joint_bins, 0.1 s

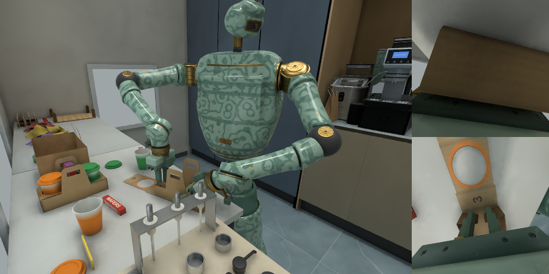R joints 94 28 -120 102 101 -71 6, 430 -134 35, -1 0 -100, -100 0 1, 25. L joints 60 30 -90 88 115 -34 -53, 433 -23 26, 0 -81 -58, 100 0 0, 107. Torso joints 341. Base. Camera 967 355 456, -83 -46 -32, -49 87 1

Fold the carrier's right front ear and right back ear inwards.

128 130 128 129 127 128 127 59 128 128 128 128 128 128 128 247 128 128 128 128
